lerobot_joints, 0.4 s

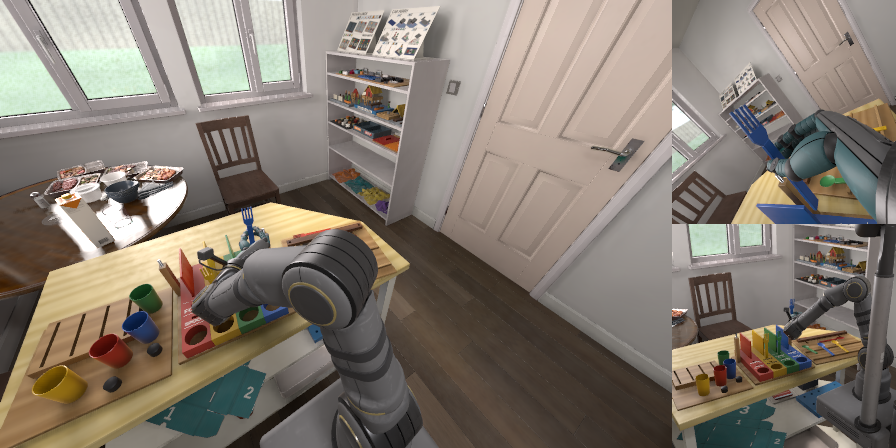R joints -3 15 27 121 77 -80 41, 532 39 241, 99 -11 -10, -11 -99 0, 9, tips 13 28 105, 19 51 107, 3 50 106. Torso joints 478. Base. Head -33 39. Camera 11 112 661, 65 -43 -63, -55 -83 0
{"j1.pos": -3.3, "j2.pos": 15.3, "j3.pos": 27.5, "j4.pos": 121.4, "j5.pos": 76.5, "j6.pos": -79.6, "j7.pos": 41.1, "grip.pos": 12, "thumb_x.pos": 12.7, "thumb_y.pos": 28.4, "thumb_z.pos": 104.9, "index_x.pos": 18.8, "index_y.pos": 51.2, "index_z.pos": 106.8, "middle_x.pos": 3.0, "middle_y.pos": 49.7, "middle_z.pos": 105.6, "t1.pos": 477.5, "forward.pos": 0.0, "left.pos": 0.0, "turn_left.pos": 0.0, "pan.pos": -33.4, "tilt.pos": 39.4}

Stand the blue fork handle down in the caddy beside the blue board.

{"j1.pos": -6.5, "j2.pos": 28.4, "j3.pos": 24.1, "j4.pos": 121.8, "j5.pos": 68.4, "j6.pos": -89.0, "j7.pos": 50.8, "grip.pos": 0, "thumb_x.pos": 12.3, "thumb_y.pos": 36.5, "thumb_z.pos": 102.7, "index_x.pos": 18.6, "index_y.pos": 47.8, "index_z.pos": 106.0, "middle_x.pos": 3.0, "middle_y.pos": 45.8, "middle_z.pos": 104.1, "t1.pos": 477.5, "forward.pos": 0.0, "left.pos": -0.1, "turn_left.pos": 0.0, "pan.pos": -33.4, "tilt.pos": 39.4}
